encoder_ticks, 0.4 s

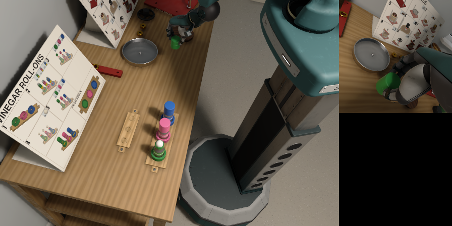R joints 59 70 121 -48 0, 289 -347 150, 0 0 -100, 52 -85 0, 31, tips 15 24 124, 24 70 125, 7 70 125. Torso joints 971. Base. Camera 577 514 987, -18 -52 -84, -97 22 8
2715,2847,3421,1502,2044,31,15,24,124,24,70,125,7,70,125,971,0,0,2048

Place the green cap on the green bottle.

2576,2801,3549,1421,2044,16,17,42,119,23,62,124,6,62,122,971,0,0,2048
